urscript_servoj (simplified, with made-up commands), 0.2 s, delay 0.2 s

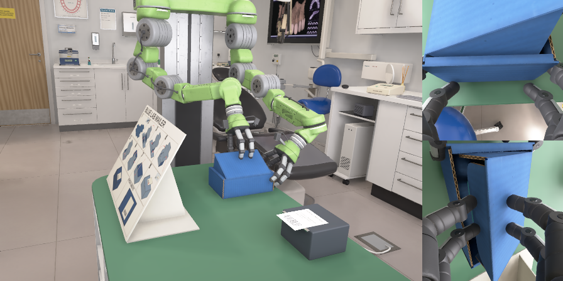R joints -33 -27 83 45 10 -89 59, 537 14 849, 51 1 -86, 86 1 51, 31, tips 19 -24 147, 18 23 146, -18 24 146, -18 -23 146. L joints 9 12 54 11 79 -107 17, 565 95 781, -1 -72 -70, -100 2 0, 115, tips 18 63 145, 18 -68 144, -18 -49 147, -18 47 147. Torso joints 675. Base. Camera 1536 -490 1216, -90 35 -27, 35 94 3
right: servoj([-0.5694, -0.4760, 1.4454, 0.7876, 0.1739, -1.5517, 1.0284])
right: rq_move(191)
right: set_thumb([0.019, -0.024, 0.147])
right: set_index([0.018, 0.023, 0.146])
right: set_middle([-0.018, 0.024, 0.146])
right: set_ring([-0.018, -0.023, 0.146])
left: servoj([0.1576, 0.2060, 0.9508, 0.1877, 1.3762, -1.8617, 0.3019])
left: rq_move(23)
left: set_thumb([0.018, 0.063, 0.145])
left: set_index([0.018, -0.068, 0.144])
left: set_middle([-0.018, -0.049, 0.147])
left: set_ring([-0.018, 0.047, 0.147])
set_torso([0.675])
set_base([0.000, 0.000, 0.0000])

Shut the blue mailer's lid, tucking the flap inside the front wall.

right: servoj([-0.6558, -0.6618, 1.4150, 0.9541, -0.0344, -1.3834, 1.0968])
right: rq_move(195)
right: set_thumb([0.019, -0.023, 0.146])
right: set_index([0.018, 0.023, 0.147])
right: set_middle([-0.018, 0.022, 0.147])
right: set_ring([-0.018, -0.022, 0.146])
left: servoj([0.1586, 0.2088, 0.9479, 0.1861, 1.3789, -1.8659, 0.2991])
left: rq_move(54)
left: set_thumb([0.018, 0.049, 0.147])
left: set_index([0.017, -0.047, 0.147])
left: set_middle([-0.018, -0.047, 0.147])
set_base([0.000, 0.000, -0.0002])
